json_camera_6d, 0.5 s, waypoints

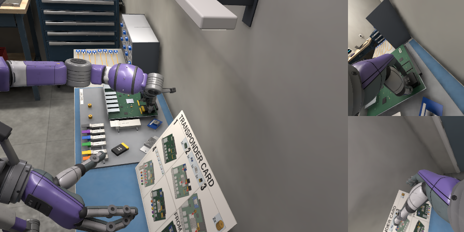R -105 119 485, 68 -12 72, 53 76 -37, 96, tips 15 -12 123, 21 106 124, 4 106 125, -13 107 122. L -117 -40 1282, -13 78 62, 29 63 -73, 19, tips 14 -23 124, 15 -69 125, 6 -45 63, -10 -43 56. Base. Camera 815, 11 -78 -61
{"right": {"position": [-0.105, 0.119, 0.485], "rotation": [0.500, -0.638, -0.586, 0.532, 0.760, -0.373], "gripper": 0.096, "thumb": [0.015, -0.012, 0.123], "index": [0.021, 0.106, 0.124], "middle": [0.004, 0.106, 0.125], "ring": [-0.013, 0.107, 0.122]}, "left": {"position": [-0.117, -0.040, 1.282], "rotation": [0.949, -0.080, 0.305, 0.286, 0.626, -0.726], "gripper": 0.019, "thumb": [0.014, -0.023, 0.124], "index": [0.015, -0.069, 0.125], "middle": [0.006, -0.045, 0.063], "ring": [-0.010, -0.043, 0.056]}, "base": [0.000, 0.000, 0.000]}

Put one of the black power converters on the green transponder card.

{"right": {"position": [-0.105, 0.119, 0.485], "rotation": [0.500, -0.638, -0.586, 0.532, 0.760, -0.373], "gripper": 0.096, "thumb": [0.015, -0.012, 0.123], "index": [0.021, 0.106, 0.124], "middle": [0.004, 0.106, 0.125], "ring": [-0.013, 0.107, 0.122]}, "left": {"position": [-0.118, -0.037, 1.285], "rotation": [0.949, -0.080, 0.305, 0.286, 0.626, -0.725], "gripper": 0.004, "thumb": [0.015, -0.040, 0.120], "index": [0.018, -0.051, 0.120], "middle": [0.006, -0.045, 0.062], "ring": [-0.010, -0.043, 0.056]}, "base": [0.000, 0.000, 0.000]}
